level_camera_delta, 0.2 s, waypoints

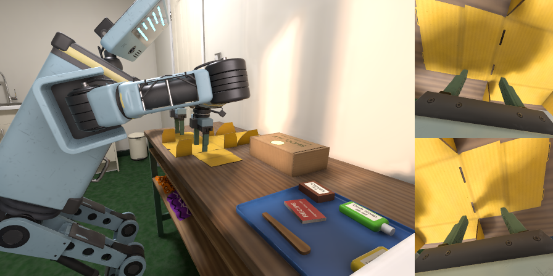R -35 252 814, -8 100 4, 44 7 -90, 74. L -152 250 1059, 0 100 -9, 42 -8 -90, 71. Base. Camera 297, -1 26 96, 100 3 0

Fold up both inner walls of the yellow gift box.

R574514441500500499528 L499514594501500499532 B500500500
